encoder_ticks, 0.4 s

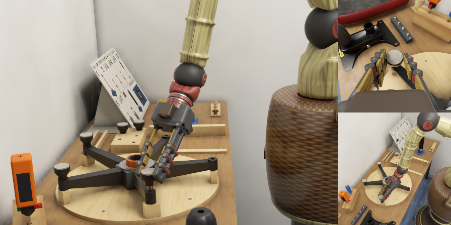R joints -30 13 46 107 -55 -40 13, 436 401 128, 20 72 -66, 97 -26 1, 40. Torso joints 243. Base. Camera 87 1429 582, 27 -92 -28, -96 -27 -4
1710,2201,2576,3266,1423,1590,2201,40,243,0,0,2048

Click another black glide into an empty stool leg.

1709,2234,2599,3237,1449,1575,2168,30,243,0,0,2048
